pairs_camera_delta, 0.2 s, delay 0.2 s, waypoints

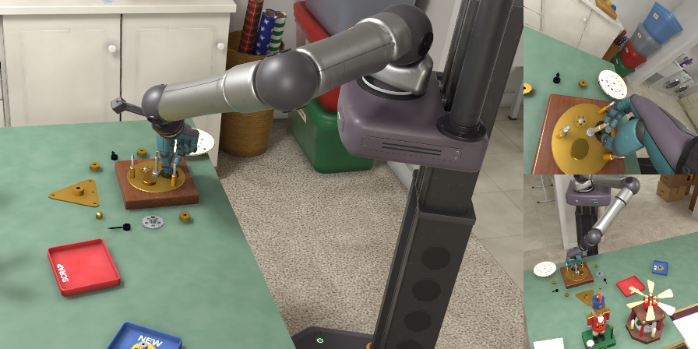R -202 -23 1708, -10 84 54, 25 -50 83, 18, tips 15 30 124, 24 63 126, 7 62 125, -10 40 66, -21 39 59. Base. Camera 977, 11 -84 -54

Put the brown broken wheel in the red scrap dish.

position x=-1 y=+2 z=+1 rotation rx=+0.0 ry=-0.4 rz=-0.3 grip=-12 thumb thumb_x=+0 thumb_y=+5 thumb_z=+0 index index_x=+0 index_y=-9 index_z=+0 middle middle_x=+0 middle_y=-7 middle_z=+0 ring ring_x=+0 ring_y=+0 ring_z=+0 little little_x=+1 little_y=+0 little_z=-1 | base forward=-1 left=+0 turn_left=+0.0
